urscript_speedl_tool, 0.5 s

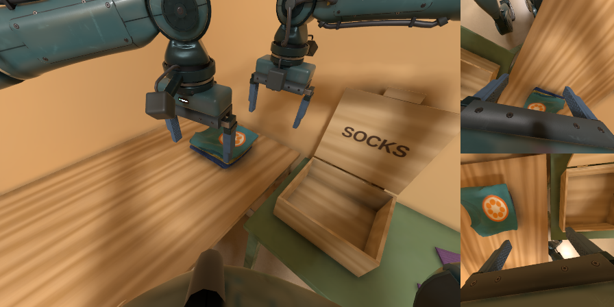R 108 209 386, -3 100 6, 82 6 -57, 110. L -58 210 266, -2 100 8, -89 -5 46, 110. Base. Head -6 41. Camera 461, 0 66 75, 100 0 0

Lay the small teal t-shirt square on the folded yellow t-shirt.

speedl(in_tool([-0.044, 0.048, -0.024, -0.10, -0.04, -0.03]), a=5) # right
rq_move(0) # right
speedl(in_tool([0.077, -0.005, -0.021, 0.09, 0.11, -0.11]), a=5) # left
rq_move(0) # left
set_base([0.000, 0.000, 0.000])
set_head([0.00, 0.00])
